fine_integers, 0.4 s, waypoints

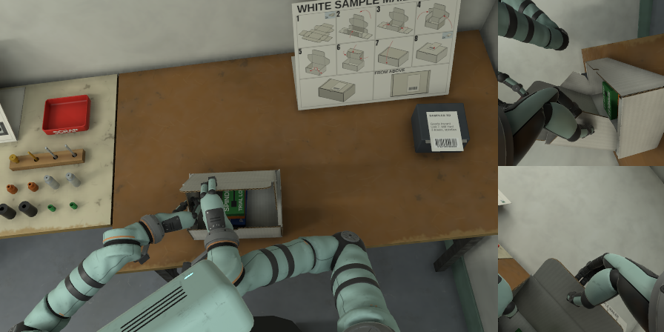R 410 32 262, 70 9 -71, 70 9 71, 22, tips 13 22 105, 17 57 105, 4 56 105. L 442 97 135, 80 -20 -56, 11 98 -19, 1, tips 12 -25 105, 17 -38 104, 5 -39 105. Base. Camera 23 -119 1189, 43 7 -90, -3 -100 -9
40984,3236,26181,16627,18814,7782,2154,1281,2241,10472,1742,5670,10529,351,5641,10504,44210,9666,13521,76,21825,-2735,62,1239,-2495,10472,1683,-3775,10386,484,-3861,10458,0,0,0

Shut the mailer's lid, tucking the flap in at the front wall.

41016,3225,26171,16631,18816,7783,779,1289,3011,10474,1764,5171,10493,352,4860,10510,44270,9621,13458,80,21824,-2752,1201,1315,-1951,10365,1677,-4847,10500,460,-4827,10443,-3,-19,2
